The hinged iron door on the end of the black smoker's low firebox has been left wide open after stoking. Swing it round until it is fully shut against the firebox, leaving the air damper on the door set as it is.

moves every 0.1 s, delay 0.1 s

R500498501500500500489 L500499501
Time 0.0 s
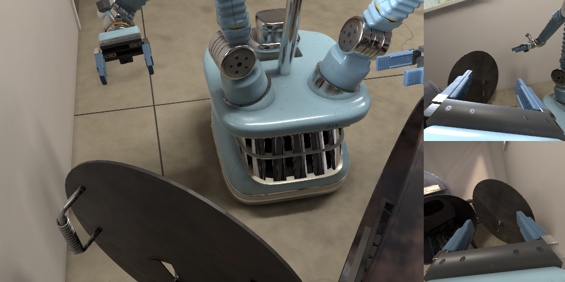C548 R457649429524507403403508477094e507599500 L590631411402507482486540591094e649606499

R500498499 L502499501
R499497497501499502486 L504498500500499500500
R497496491503498504500 L510498499500497500500
R495494484505498507489 L518498499500495500500
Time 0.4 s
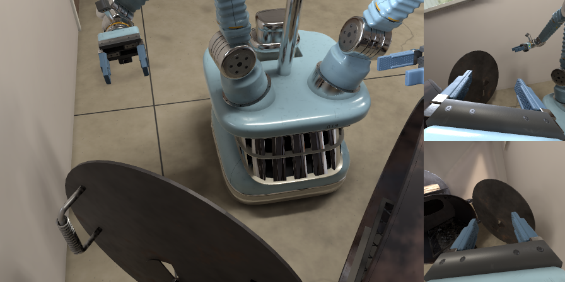C548 R457648428524509403403507476073e507599500 L591631411402507481485539591094e649606499

R493492475507497510500 L528499499500492500500
R491490468509496513490 L536499498500490500500
R489490464510495515500 L542499499500488500500
R489489463510495516490 L545499501500487500500
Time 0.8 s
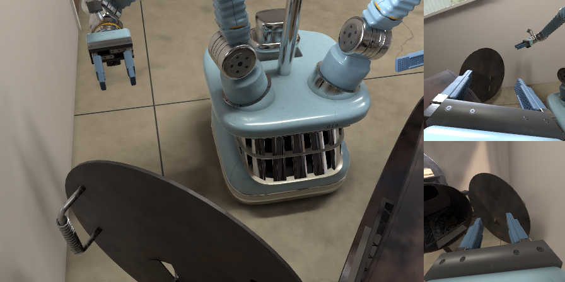C548 R454646417527523407404496471052e506599500 L603631410405507470475539589094e650605504

R488489463510495516500 L547498504499486500500
R488489463510495516489 L548498505499486500500
R487490463511495515500 L546498507500486500500
R488491462511495515490 L545499509500487500500
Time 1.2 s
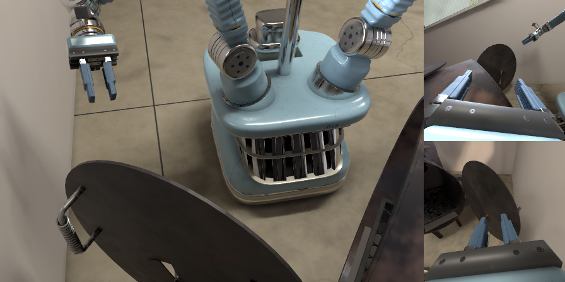C548 R449642402528542414410480462031e499600496 L622631412412507452458540582094e650605512

R488492462511495516500 L542499510500488500500
R488492461510495516490 L538499510500489500500
R487493462510495516500 L530498510500490500500
R487495461510495516490 L524498509500492500500
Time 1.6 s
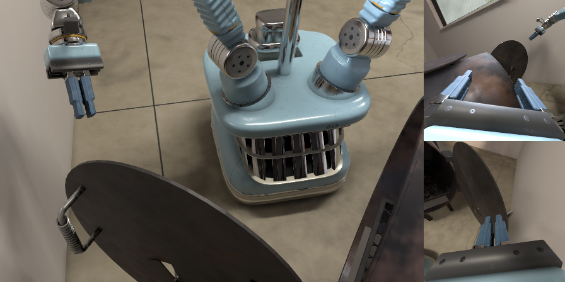C548 R444639387523560423419469451010e489604489 L638631415422507438445540574094e649604519

R487498460510495516500 L516498506500495500500
R488501460510495516500 L509499504500497500500
R489506460511495516500 L504499502
R490511462511495516500
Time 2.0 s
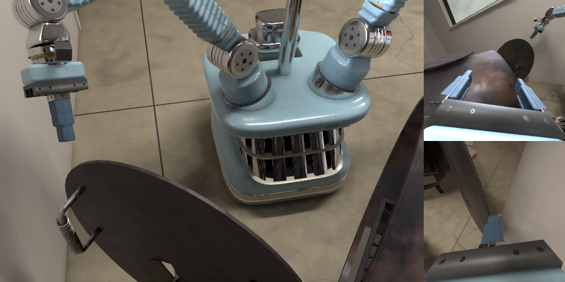C548 R439639371514574435431460439000e475613476 L644631417426507433440540570094e648604523

R494518465510495516500
R497524471510495516500
R500527478509496514500
R501527486508497512500
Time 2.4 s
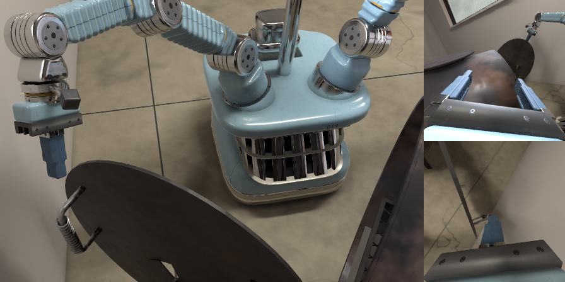C548 R437648358502585447445457429000e472625456 L644631417426507433440540570094e648604523

R502523493506497510500
R502518496505497508500
R502512499503498505500
R501507500502499503500
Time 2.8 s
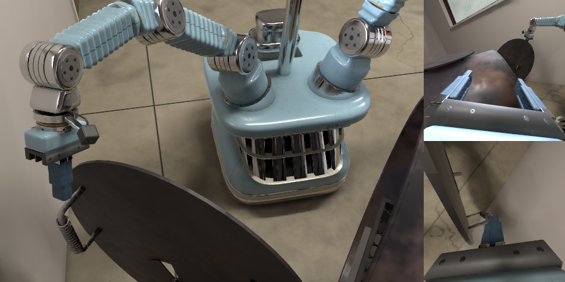C548 R438657354493589454453457423000e474627451 L644631417426507433440540570094e648604523

R500501501501500502500
R501499500
hold
hold
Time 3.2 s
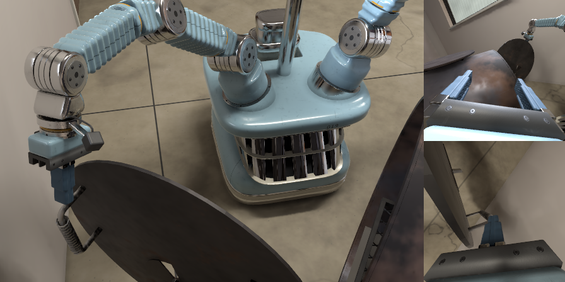C548 R438658354491589455454457422000e474627451 L644631417426507433440540570094e648604523

R500498501
hold
L501498501
R500497502 L501498502
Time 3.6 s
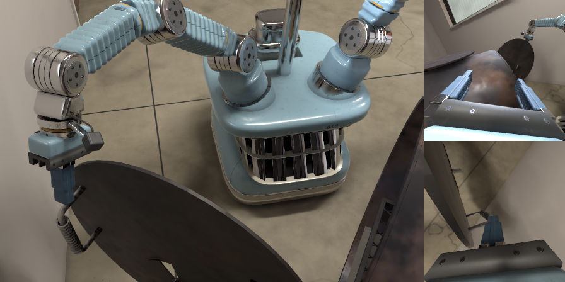C548 R438658354491589455454457422000e474626451 L644631417426507433440540570094e648604523

R500496502 L501498502
hold
hold
hold
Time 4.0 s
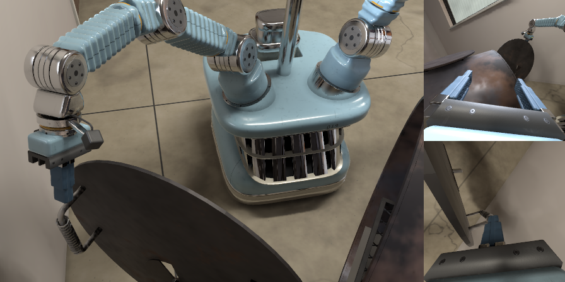C548 R438658355491589455454457422000e474626451 L644630418426507433440540570094e648604523

R501499502
R502499505
R504498510501499500500 L500498501
R507498515502499501500e499490514
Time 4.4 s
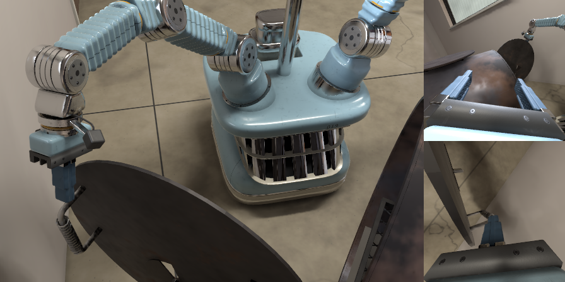C548 R438658356491589455454457422000e474626452 L644630418426507433440540570094e648604523

R511499521503498501500e501485521
R515498527504497501500
R521498536505496501500
R525498541505496502500
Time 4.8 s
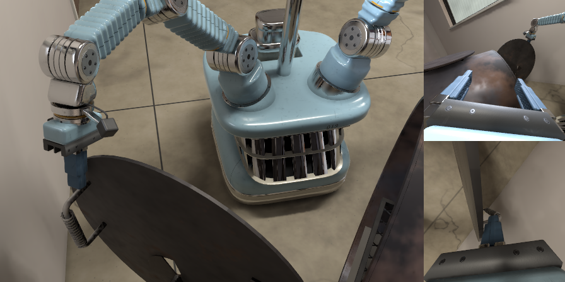C548 R443658364491591459457460419000e475620460 L644630418426507433440540570094e648604523

R529499546505496502500
R532499548505495501500
R535498548504495501500
R538498547504495501500
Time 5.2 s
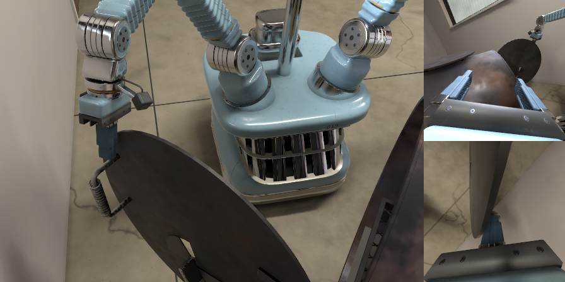C548 R454658382491593464464464414000e483609477 L644630418426507433440540570094e648604523

R541498544504495500500
R544498543504494500500
R545498540503494500500
R547498539502494500500
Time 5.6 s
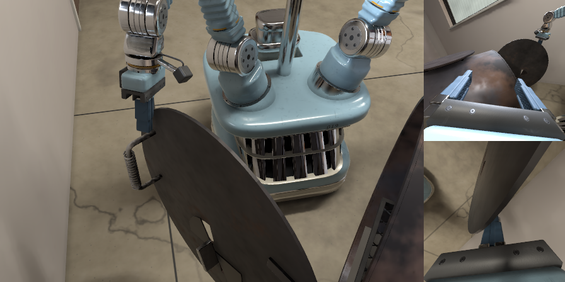C548 R471658400493594468470467410000e494602494 L644630418426507433440540570094e648604523

R548499536502495499500e526496535
R551499534502494498500
R553498531502494498500
R553498528501494498500
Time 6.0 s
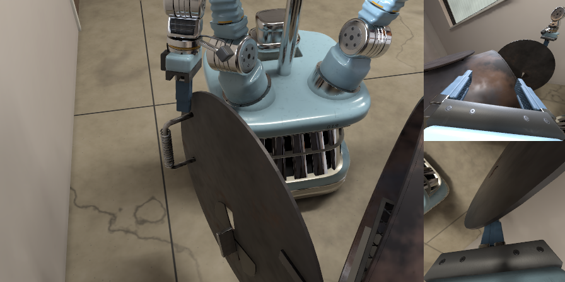C548 R491658414496595470477470407000e504600509 L644630418426507433440540570094e648604523

R554498525501494498500
R556499523501494498500
R557499520501494498500
R557499517501494497500
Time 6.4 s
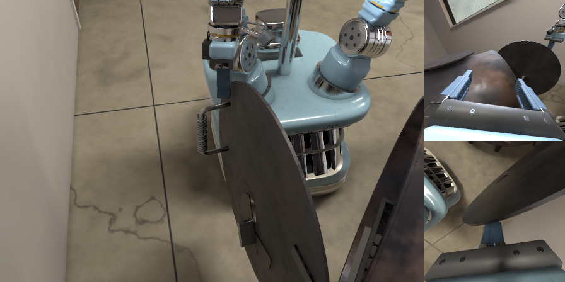C548 R513658423500596471484471406000e510601520 L644630418426507433440540570094e648604523

R557499514501494497500
R558498511501494497500
R559498508501494497500
R558498506500494497500
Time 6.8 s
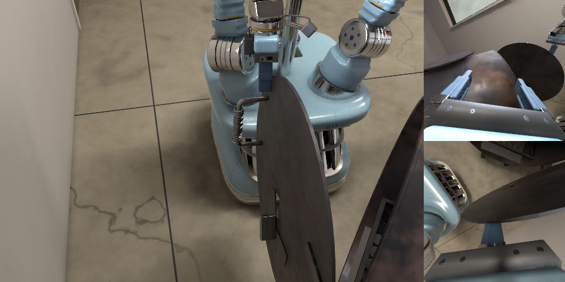C548 R536658428505596472491473404000e511602522 L644630418426507433440540570094e648604523

R558499503500494496500
R558498500500494496500
R557498497500494497500
R556498495499494497500
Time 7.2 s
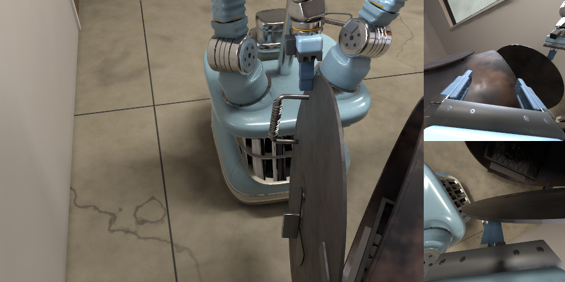C548 R559658429511596474498474404000e511600515 L644630418426507433440540570094e648604523

R553498493498494497500e519496475
R550497491498495497500
R546498489498495498500
R542498488498495498500
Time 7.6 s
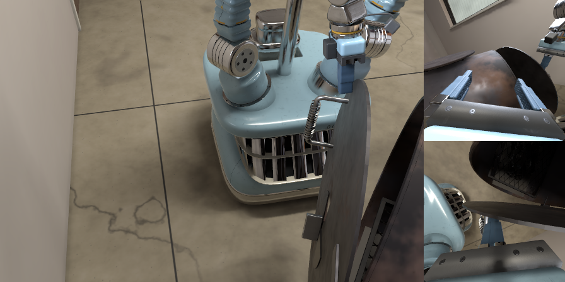C548 R581658426515595473504472404000e519598505 L644630418426506433440540570094e648604523

R537499488499496498500
R533499488499497499500
R528499489498497500500
R524498489498497500500
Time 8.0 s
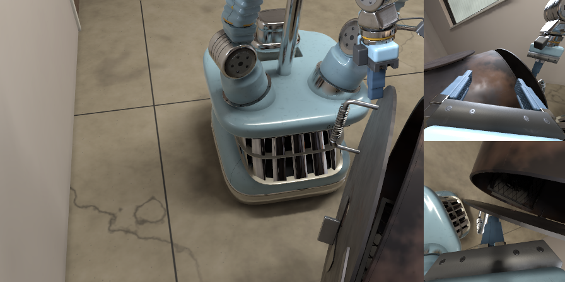C548 R595658422517595473509471405000e534600501 L644630418426506433440540570094e648604523

R520498491498498499500e516504491
R516498492498498499500
R512498494
R509498495499499500500
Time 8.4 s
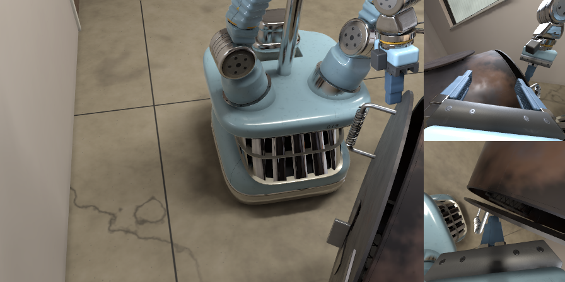C548 R603658418518594471512469406000e542602498 L644630418426506433440540570094e648604523

R507498497
R505498497499499500500
R504498498
R503499498
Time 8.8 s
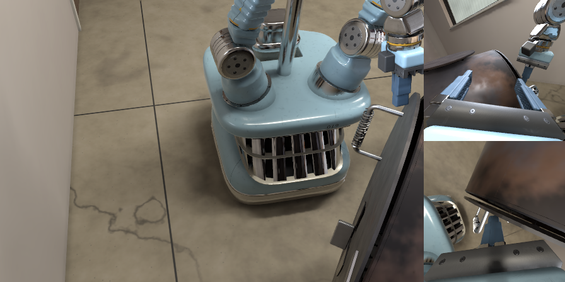C548 R606658417518594471513468406000e546603497 L644630418426506433440540570094e648604523

R503499498
R503499498
R502499499
hold
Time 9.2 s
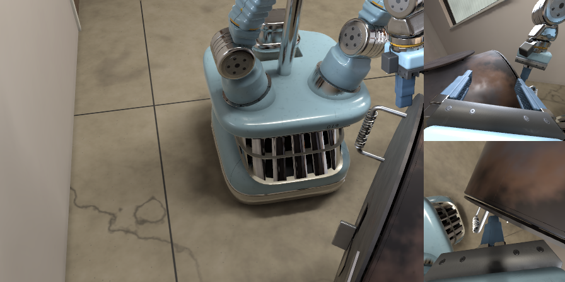C548 R608658416519594471513468406000e547603496 L644630418426506433440540570094e648604523

hold
hold
hold
hold
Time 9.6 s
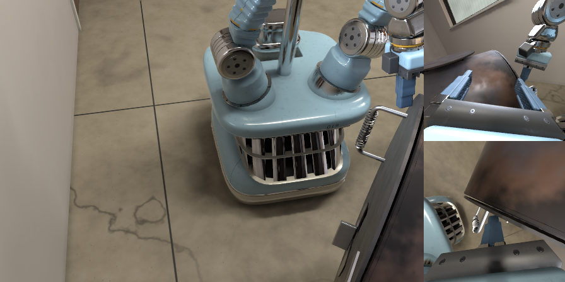C548 R608658416519594471513468406000e547603496 L644630418426506433440540570094e648604523

hold
hold
R500498500
R502498498
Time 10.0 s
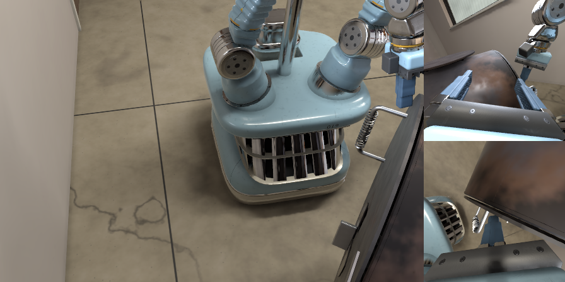C548 R608658416519594471513468406000e547603496 L644630418426506433440540570094e648604523

R504499497
R505499497
R499499500
hold
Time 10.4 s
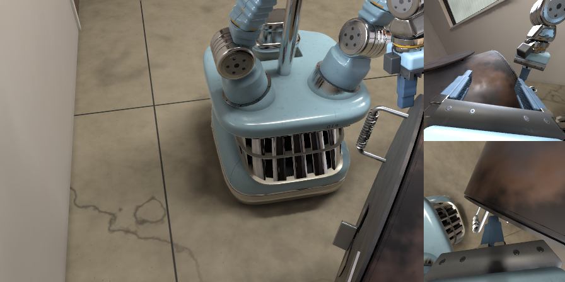C548 R608658415518594471513469406000e549604495 L644630418426506433440540570094e648604523

hold
hold
hold
hold
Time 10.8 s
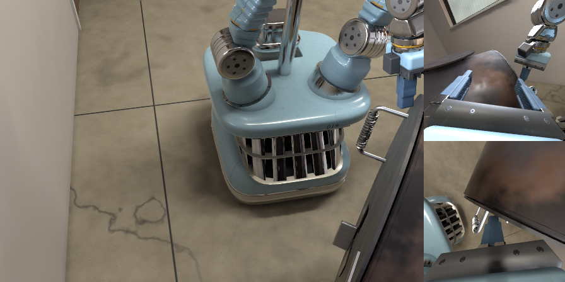C548 R608658415518594471513468406000e548604496 L644630418426506433440540570094e648604523

R496497502
R492496504500500500524
R483492510
R474489514500500500540
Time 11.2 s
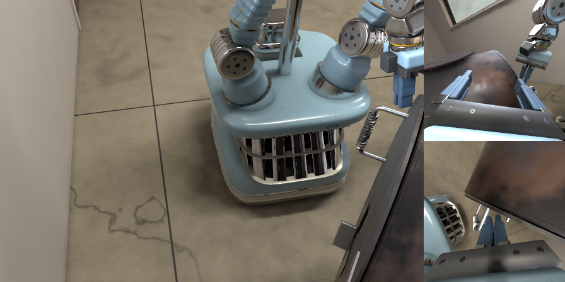C548 R606658416519594471513468406014e547603496 L644630418426506433440540570094e648604523

R467487518
R463486520500500500534
R462485521e453493512
R463486520500500500533e451495508
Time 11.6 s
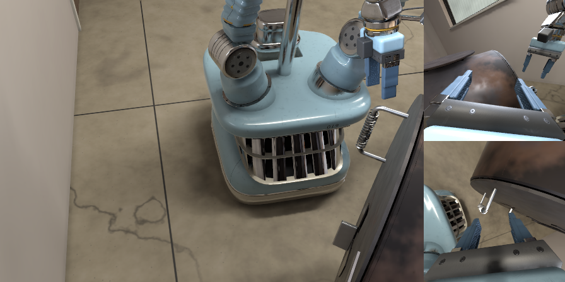C548 R593653423519594471513468406068e534600502 L644630418426506433440540570094e648604523

R467488518e456498505
R473490515e465500503
R481493510e477501502
R488496506e488500501
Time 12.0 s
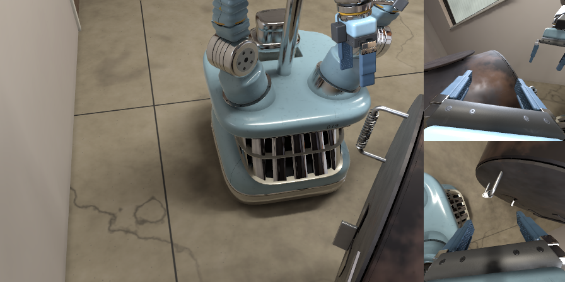C548 R582649430520593471513468406094e516599504 L644630418426506433440540570094e648604523

Re496500500
R498498502
hold
R499498501
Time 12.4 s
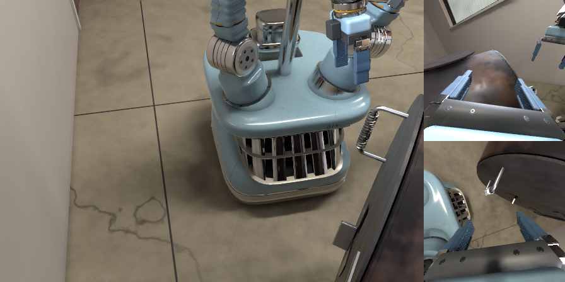C548 R580648431519594471513468406094e512599504 L644630418426506433440540570094e648604523

hold
hold
hold
hold
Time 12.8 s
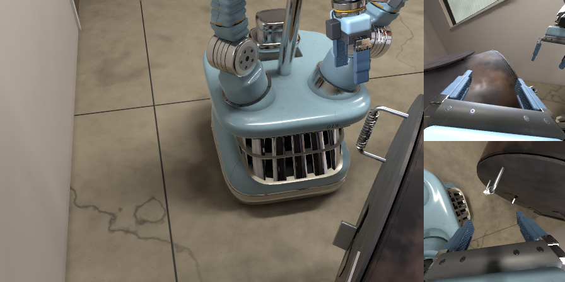C548 R580648431519594471513468406094e512599504 L644630418426506433440540570094e648604523

hold
hold
hold
hold
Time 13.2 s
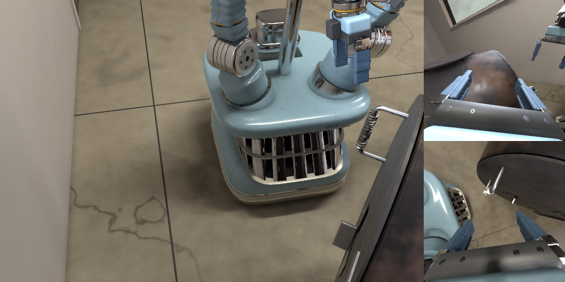C548 R580648431519594471513468406094e512599504 L644630418426506433440540570094e648604523

hold
hold
hold
hold
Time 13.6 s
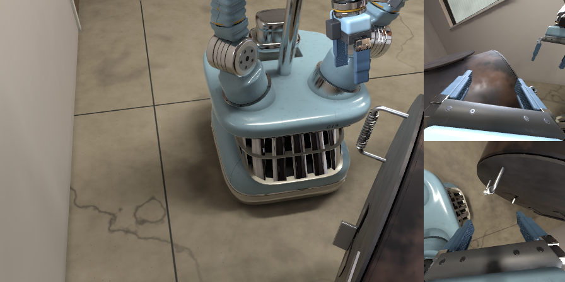C548 R580648431519594471513468406094e512599504 L644630418426506433440540570094e648604523

hold
hold
hold
hold
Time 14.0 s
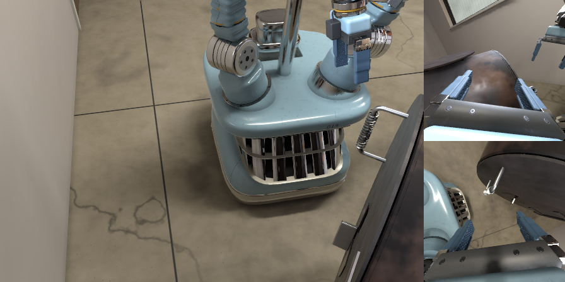C548 R580648431519594471513468406094e512599504 L644630418426506433440540570094e648604523

done
